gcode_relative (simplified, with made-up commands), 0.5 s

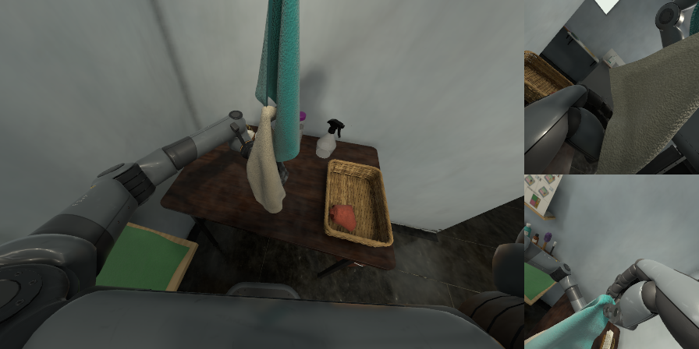R 436 -11 1399, 3 13 -99, 19 97 14, 0, tips 17 42 122, 24 57 124, 6 57 124, -13 53 121. L 412 -6 944, -99 -8 -8, -8 100 -2, 25, tips 17 -27 123, 25 -68 125, 6 -69 124, -14 -66 121. Base. Head 3 53. Camera 125 4 1356, 60 3 -80, 5 -100 0

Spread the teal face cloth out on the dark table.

T2 G91 G1 X0.0 Y0.0 Z0.0 A0.0 B0.0 C0.0 S18.9
T2 M100 (thumb) -0.7 -3.6 -0.8
T2 M100 (index) -0.3 1.6 -0.3
T2 M100 (middle) 0.0 1.4 0.0
T2 M100 (ring) 0.1 4.8 0.0
